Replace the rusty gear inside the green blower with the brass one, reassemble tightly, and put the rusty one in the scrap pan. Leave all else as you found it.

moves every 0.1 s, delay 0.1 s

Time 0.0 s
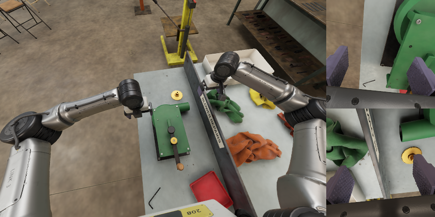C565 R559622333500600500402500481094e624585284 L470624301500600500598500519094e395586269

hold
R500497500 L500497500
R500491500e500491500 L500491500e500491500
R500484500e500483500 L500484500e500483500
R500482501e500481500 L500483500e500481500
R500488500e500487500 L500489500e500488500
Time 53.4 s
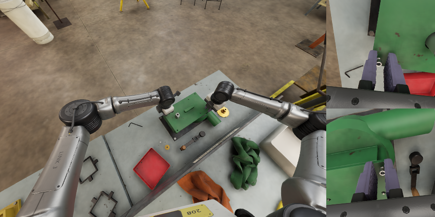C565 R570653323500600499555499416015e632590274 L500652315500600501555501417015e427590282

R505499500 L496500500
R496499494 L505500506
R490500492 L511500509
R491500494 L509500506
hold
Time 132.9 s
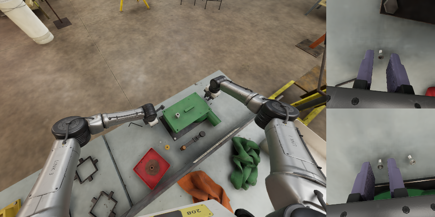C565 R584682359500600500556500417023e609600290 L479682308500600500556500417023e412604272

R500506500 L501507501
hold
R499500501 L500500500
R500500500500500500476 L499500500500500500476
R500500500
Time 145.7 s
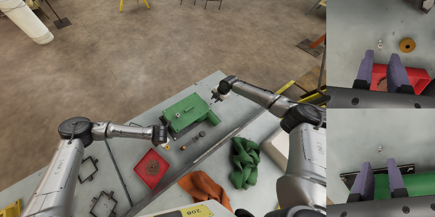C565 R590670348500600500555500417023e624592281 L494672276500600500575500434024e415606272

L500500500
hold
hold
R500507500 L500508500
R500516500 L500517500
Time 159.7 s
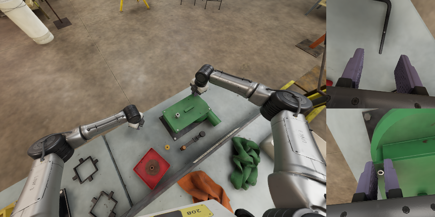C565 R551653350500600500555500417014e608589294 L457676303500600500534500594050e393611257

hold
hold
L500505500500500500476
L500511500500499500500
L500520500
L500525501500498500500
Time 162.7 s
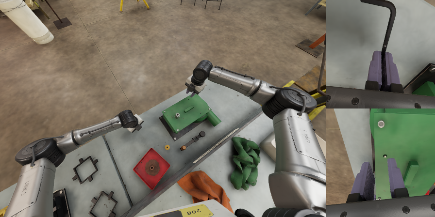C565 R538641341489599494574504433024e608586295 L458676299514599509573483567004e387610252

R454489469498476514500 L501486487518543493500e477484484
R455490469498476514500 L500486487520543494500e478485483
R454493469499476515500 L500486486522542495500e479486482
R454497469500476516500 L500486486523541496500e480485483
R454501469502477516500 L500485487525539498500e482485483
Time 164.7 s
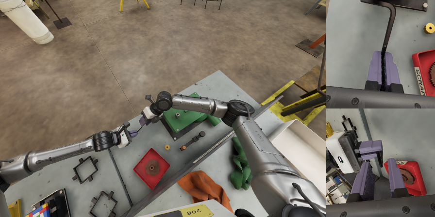C565 R471642294439571464561571536024e580611297 L459659284561571536551500414004e365593232

R496506497
R492510495
R489513494
R487515493
R487514492
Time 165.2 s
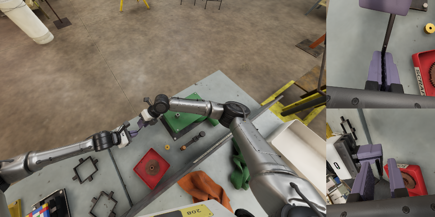C565 R467647292439571464561571536024e577613296 L459659284561571536551500414004e365593232

R490511494
R493507496
hold
hold
R500501500
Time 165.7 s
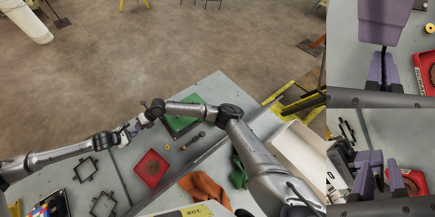C565 R463651290439571464561571536024e572616295 L459659284561571536551500414004e365593232

R500501500501500500476
hold
R500499500500500500500
hold
hold
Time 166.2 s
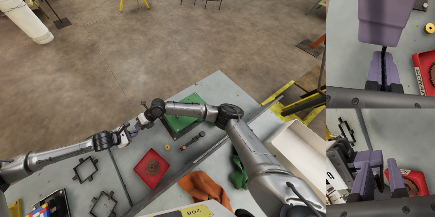C565 R463651290439571464561571536022e572616295 L459659284561571536551500414004e365593232

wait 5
L500500500500500500520
hold
hold
hold
hold
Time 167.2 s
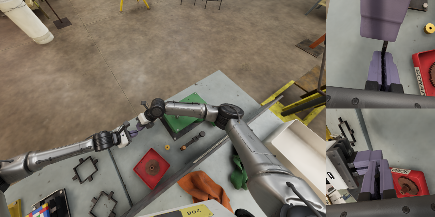C565 R463651290439571464561571536004e572616295 L459659284561571536551500414004e365593231

hold
hold
hold
L498498499
L495494497
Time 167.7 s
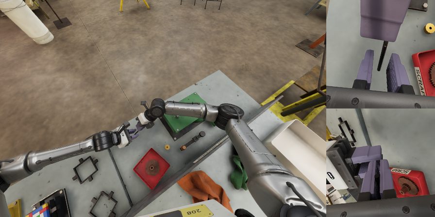C565 R463651290439571464561571536004e572616295 L459659284561571536551500414024e365593231

L490488494
L484482491
R503499500501500499500 L483482490
R507498500502499498500 L487485492
R516494500504498495500 L494492496
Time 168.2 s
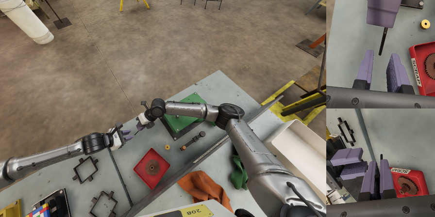C565 R464651290440572465561570537004e573616295 L452652280561571536551500414024e361586226

R527489500507497491500 L498496499
R536484500510497488500
R543482500512496486500
R546481499512495485500
R547480500512494484500
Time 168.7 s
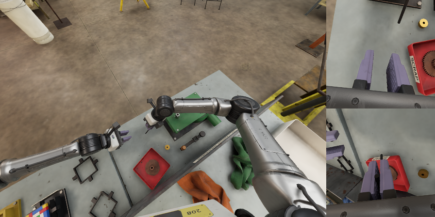C565 R481644290456586475570550550004e581606299 L451650279561571536551500414024e360584224

R547480500512494483500
R548479500512495483500e520464505
R548479499511495483500
R548479500510494482500
R542484500509494484500
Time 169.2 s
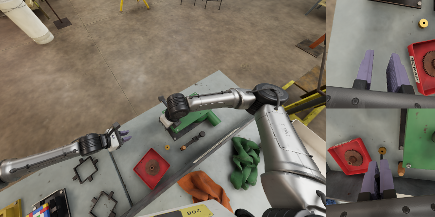C565 R505634290485598492574517565004e593589301 L451650280561571536551500414024e360584224

R531493500507496488500
R519500499504498493500
R508501500501499496500
hold
hold
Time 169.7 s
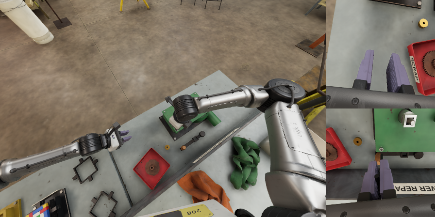C565 R517631290500600500572500569004e598582301 L451650279561571536551500414024e360584224

hold
R500503499500493500500
R499506498500485500500
R498511497500474500500
R498514497500468500500
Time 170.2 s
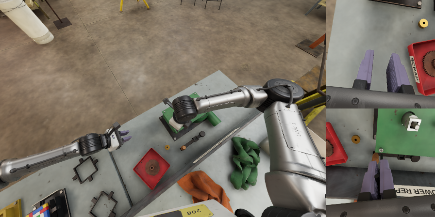C565 R517632290500600500561500579004e598582301 L451650280561571536551500414024e360584224

R499513498500475501500
R500509499500487501500
R501506500500496500500
R500504500
hold
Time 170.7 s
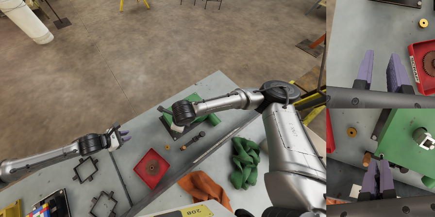C565 R516638289500600500535500594004e597584301 L451650280561571536551500414024e360584224

hold
R501501501500511500500
R501501502500521500500
R502501503500528500500
R502501503500532500500
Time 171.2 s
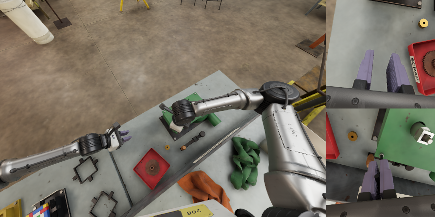C565 R517638289500600500552500586004e597585301 L451650280561571536551500414024e360584224

R503501503501536500500
R503501502501539500500
R504501502500541500500
R504501502500541500500
R504501501500539500500
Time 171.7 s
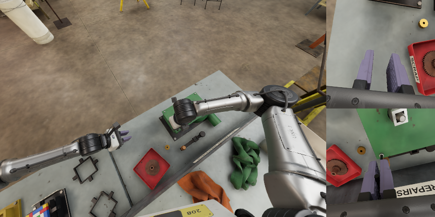C565 R518638290500600500592500538004e599588299 L451650280561571536551500414024e360584224

R504501501500536500500e504504497
R504501501500533500500e503504497
R503501500500529500500e503503498
R502501500500519500500
hold
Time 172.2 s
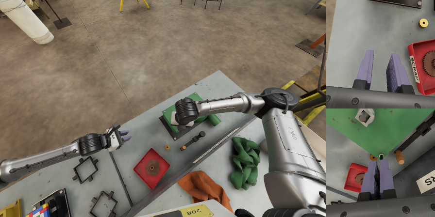C565 R519637291500600500599500487004e601590298 L451650280561571536551500414024e360584224

R501501500500505500500
hold
hold
R500501500500497500500
R500500500500492500500
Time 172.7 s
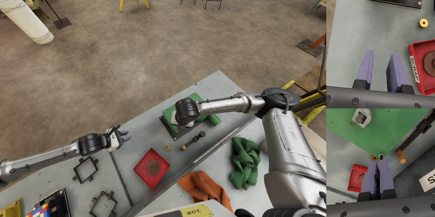C565 R520637291500600500599500485004e601590298 L451650280561571536551500414024e360584224

R500494500500494500500
R501486502
R504477508
R509473517
R516475529
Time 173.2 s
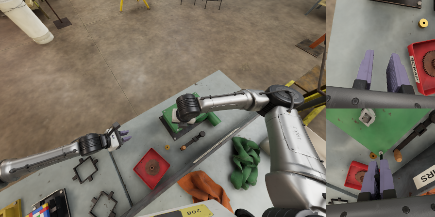C565 R520631293500600500600500492004e602587298 L451650279561571536551500414024e360584224

R521481539
R523488544500501500500
R523494545
R524501545501501500500
R524506546
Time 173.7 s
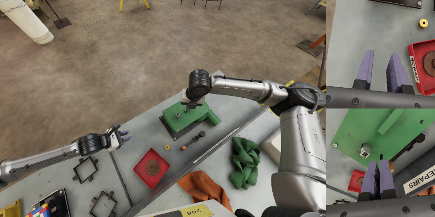C565 R531624314500600500600500491004e610580295 L451650280561571536551500414024e360584224

R524508546500501500500
R524508546500502499500
R525508546
R524509545501501500500e496498503
R522508542
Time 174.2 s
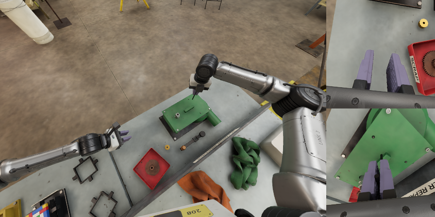C565 R544628338500600499599500488004e612580294 L451650280561571536551500414024e360584224

R519507537501501500500
R514505527
R508504517
R503502508
hold
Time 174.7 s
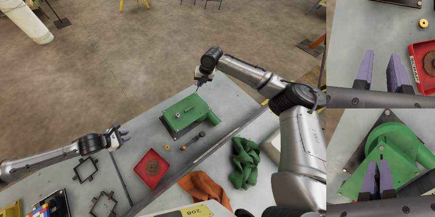C565 R551631353500600500599500487004e610580295 L451650280561571536551500414024e360584224

R500500500
hold
R500501500500501500500
R501506500500507500500
R501512499500514500500
R501515499500515500500
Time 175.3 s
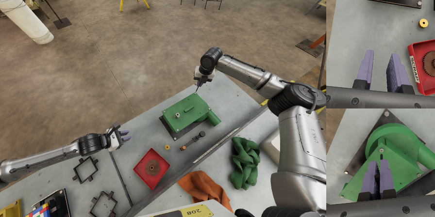C565 R552632353500600500598500481004e609581295 L451650280561571536551500414024e360584224

R501514499500512500500
R501510500500507500500
R501506500
R500503500
hold
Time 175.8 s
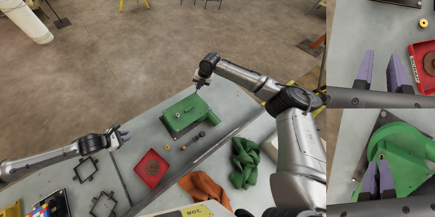C565 R552638353500600500594500467004e609584295 L451650280561571536551500414024e360584224

hold
R501501500500508500500
R502501499500517500500
R502501499500523500500
R502501499500526500500
R503501498500529500500e502500499
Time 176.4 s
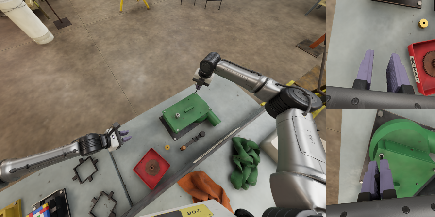C565 R552638352500600500586500449004e610584294 L451650280561571536551500414024e360584224

R503501498501531500500
R502501498500531500500
R502501498500529500500
R502501498500526500500
R501501498500522500500
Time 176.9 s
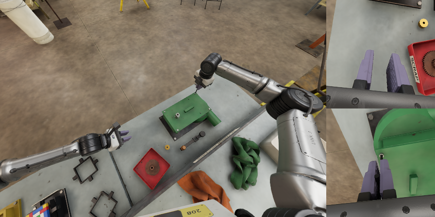C565 R553638351500600500551500414004e611585294 L451650280561571536551500414024e360584224

R501501499500515499500
hold
R501501500500503500500
hold
R501501500500504500500
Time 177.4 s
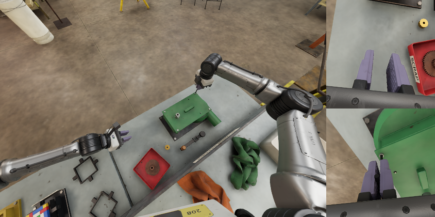C565 R554638351500600500533500405004e611586293 L451650280561571536551500414024e360584224

R501501499500517500500e501498500
R501501497500529500500
R501501498500524500500
R501501499500512500500
hold
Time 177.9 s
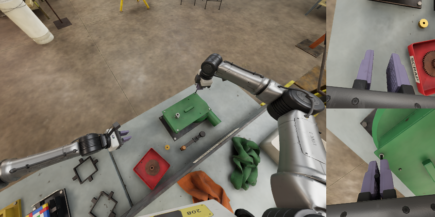C565 R554638350500600500508500400004e612585293 L451650280561571536551500414024e360584224

hold
R500501500500496500500
R500500501500491500500
R500495501500493500500
R501488500501496500500
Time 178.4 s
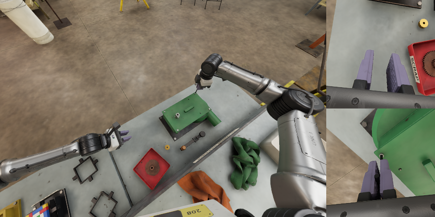C565 R554638350500600500511500401004e612585293 L451650280561571536551500414024e360584224

R503481496501493499500
R506480491500486500500
R509487484499475500500
R513495478499466500500
R516501474500460500500
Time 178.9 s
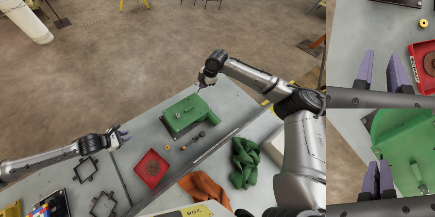C565 R556630347500600500533500406004e616582291 L451650280561571536551500414024e360584224

R516501473500459500500e524494481
R516501473500459500500e522492482
R516500474500459500500
R516501474499459500500
R515501475499461500500
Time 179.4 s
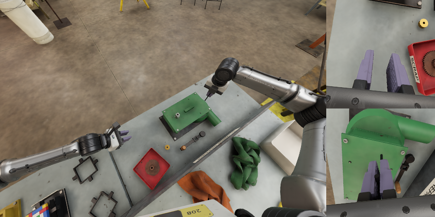C565 R565630333500600501588500452004e628579281 L451650280561571536551500414024e360584224

R512501480500469500500
R508500487500479500500
R504500494500489500500
hold
hold
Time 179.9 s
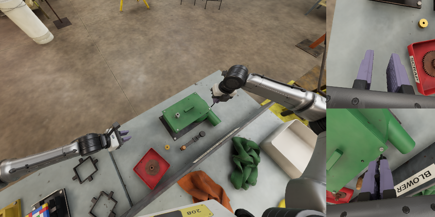C565 R570630324500600500600500498004e634578274 L451650279561571536551500414024e360584224

hold
R500506500500497500500
R499512500500494500500
R499516500500493500500
R499515500500494500500
R500511500
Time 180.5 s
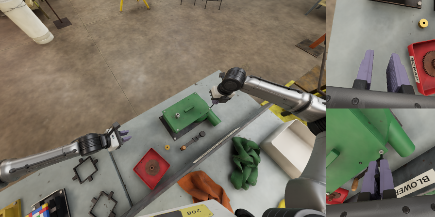C565 R570634324500600500600500505004e634579275 L451650280561571536551500414024e360584224

R500506500
hold
hold
R501501500500509500500
R502501500500518500500
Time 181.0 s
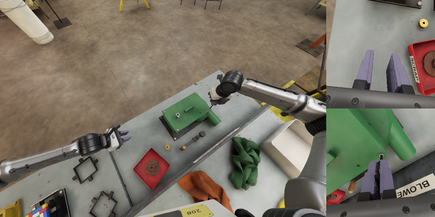C565 R570637324500600500600500508004e634580275 L451650280561571536551500414024e360584224

R503501500500525500500
R503501500500529500500
R503501499500532499500e502498498
R503501499500534499500
R503501498500534500500
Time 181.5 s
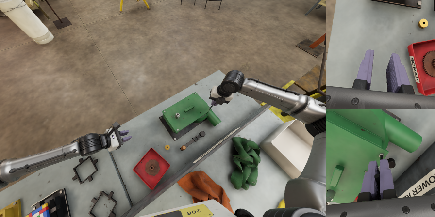C565 R571637324500600500594500466004e634581274 L451650280561571536551500414024e360584224

R503501498500532500500
R502501498500528500500
R502501498500524500500
R501501499500516500500
hold
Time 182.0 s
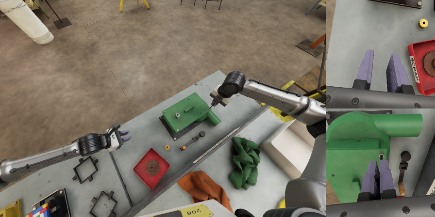C565 R572638323500600500566500425004e635581273 L451650280561571536551500414024e360584224

hold
R500501500500497500500
R500500501500492500500
R500493501500492500500
R498485500500495500500
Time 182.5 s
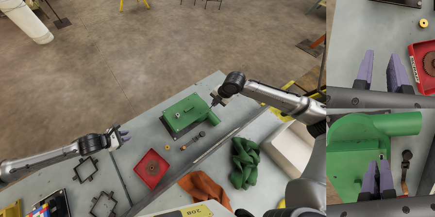C565 R572638323500600500566500425004e635581273 L451650280561571536551500414024e360584224

R489479499500493500500
R476478499500488500500
R461482499500481500500e480497524
R451487497500476500500e473497530
R446490497500473500500e468500532
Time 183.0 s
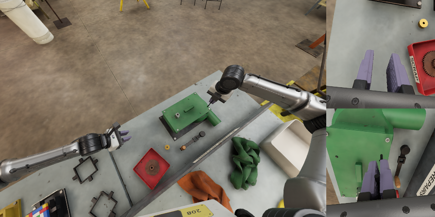C565 R563629323500600500579500439004e631579278 L451650280561571536551500414024e360584224

R446490497500472500500
R445490497500472500500
R446491497500473500500
R446494497500473501500
R447498497500473501500
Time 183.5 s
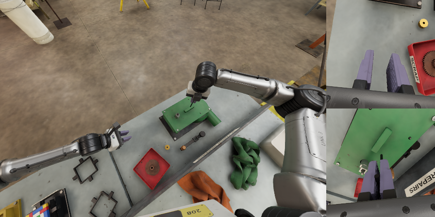C565 R535623321500600500599500484004e612580294 L451650280561571536551500414024e360584224

R448505497500474500500
R449511498500475500500
R453515498500476500500e458506514
R458517497500479501500e461504511
R470513498501485501500e471503507
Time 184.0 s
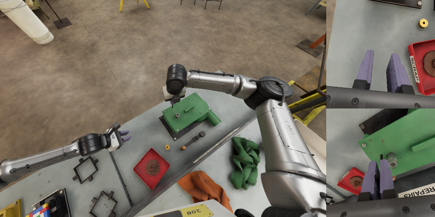C565 R508627320500600500595500531004e588583304 L451650280561571536551500414024e360584224

R482509499501491500500e483505503
R492504500500495500500
hold
hold
hold
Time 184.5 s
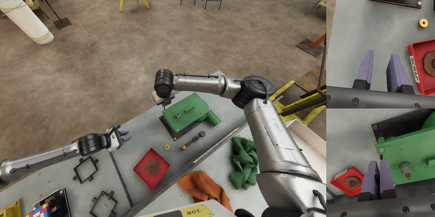C565 R499631319500600500589500546004e579584306 L451650280561571536551500414024e360584224

R500503499500494500500
R499506499500486500500
R498511498500475500500
R498514498500469500500
R499513498500476500500
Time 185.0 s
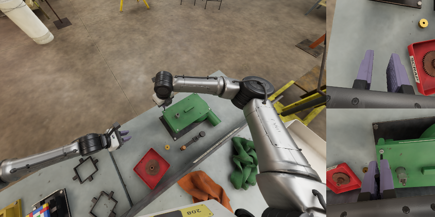C565 R498634318500600500574500567004e579585306 L451650280561571536551500414024e360584224

R500509499500489500500
R500505500500497500500
R500504500
hold
hold
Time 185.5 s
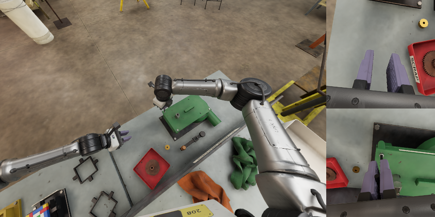C565 R498638318500600500562500578004e579587306 L451650280561571536551500414024e360584224

R501501501500510500500
R502501501500520500500
R502501501500527500500
R503501501500530500500
R503501501500534500500
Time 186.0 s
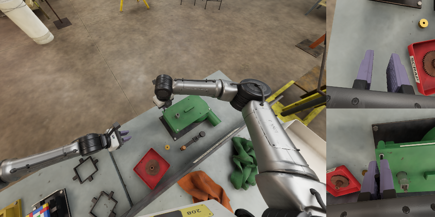C565 R499638319500600500581500558004e579588305 L451651280561571536551500414024e360584224

R503501501500536500500
R503501501500536500500e503502499
R504501501500534500500
R503501500500531500500
R503501500500527500500
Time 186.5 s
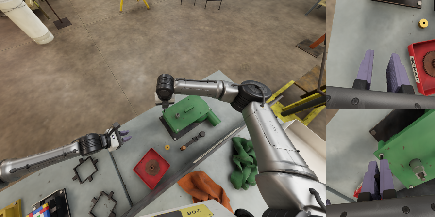C565 R500638319500600500600500504004e581589305 L451650280561571536551500414024e360584224

R502501500500517500500
hold
R500501500500504500500
hold
hold
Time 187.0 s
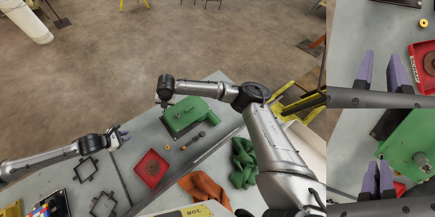C565 R501638319500600500599500486004e581591304 L451650280561571536551500414024e360584224

R500501500500497500500
R499500500500492500500 L500501500
R499495500500493500500
R499487499
R497479498499498502500
